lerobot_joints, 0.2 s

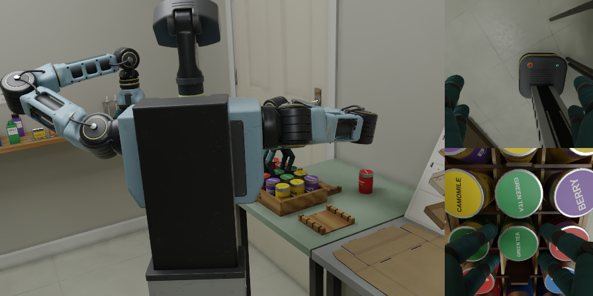R joints 68 53 -71 106 -102 94 110, 462 -223 92, 0 0 -100, -50 87 0, 44, tips 19 -30 131, 19 30 131, -19 29 131, -19 -30 131. L joints 140 64 -111 126 -59 97 -30, 346 222 293, 0 0 -100, 0 -100 0, 112, tips 19 66 131, 19 -66 131, -19 -66 131, -19 66 131. Torso joints 667. Base. Camera -956 -129 649, 95 6 -31, 4 -100 -7
{"right_j1.pos": 68.4, "right_j2.pos": 53.4, "right_j3.pos": -71.4, "right_j4.pos": 106.5, "right_j5.pos": -101.9, "right_j6.pos": 94.4, "right_j7.pos": 110.4, "right_grip.pos": 39, "right_thumb_x.pos": 18.5, "right_thumb_y.pos": -30.0, "right_thumb_z.pos": 131.1, "right_index_x.pos": 18.6, "right_index_y.pos": 29.8, "right_index_z.pos": 131.1, "right_middle_x.pos": -18.6, "right_middle_y.pos": 29.2, "right_middle_z.pos": 130.5, "right_ring_x.pos": -18.6, "right_ring_y.pos": -29.8, "right_ring_z.pos": 131.3, "left_j1.pos": 139.7, "left_j2.pos": 63.5, "left_j3.pos": -111.2, "left_j4.pos": 125.5, "left_j5.pos": -59.0, "left_j6.pos": 97.4, "left_j7.pos": -30.0, "left_grip.pos": 100, "left_thumb_x.pos": 18.6, "left_thumb_y.pos": 66.1, "left_thumb_z.pos": 131.0, "left_index_x.pos": 18.6, "left_index_y.pos": -66.1, "left_index_z.pos": 131.0, "left_middle_x.pos": -18.6, "left_middle_y.pos": -66.1, "left_middle_z.pos": 131.0, "left_ring_x.pos": -18.6, "left_ring_y.pos": 66.1, "left_ring_z.pos": 131.0, "t1.pos": 667.2, "forward.pos": 0.0, "left.pos": 0.0, "turn_left.pos": 0.0}

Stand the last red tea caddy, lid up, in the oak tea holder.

{"right_j1.pos": 69.4, "right_j2.pos": 53.9, "right_j3.pos": -70.6, "right_j4.pos": 106.8, "right_j5.pos": -100.8, "right_j6.pos": 95.7, "right_j7.pos": 110.2, "right_grip.pos": 39, "right_thumb_x.pos": 18.1, "right_thumb_y.pos": -30.0, "right_thumb_z.pos": 131.4, "right_index_x.pos": 18.6, "right_index_y.pos": 29.8, "right_index_z.pos": 131.2, "right_middle_x.pos": -18.6, "right_middle_y.pos": 30.1, "right_middle_z.pos": 131.5, "right_ring_x.pos": -18.6, "right_ring_y.pos": -29.9, "right_ring_z.pos": 131.6, "left_j1.pos": 139.7, "left_j2.pos": 63.5, "left_j3.pos": -111.2, "left_j4.pos": 125.6, "left_j5.pos": -59.0, "left_j6.pos": 97.4, "left_j7.pos": -30.0, "left_grip.pos": 100, "left_thumb_x.pos": 18.6, "left_thumb_y.pos": 66.1, "left_thumb_z.pos": 131.0, "left_index_x.pos": 18.6, "left_index_y.pos": -66.1, "left_index_z.pos": 131.0, "left_middle_x.pos": -18.6, "left_middle_y.pos": -66.1, "left_middle_z.pos": 131.0, "left_ring_x.pos": -18.6, "left_ring_y.pos": 66.1, "left_ring_z.pos": 131.0, "t1.pos": 667.2, "forward.pos": 0.3, "left.pos": 0.1, "turn_left.pos": 0.0}
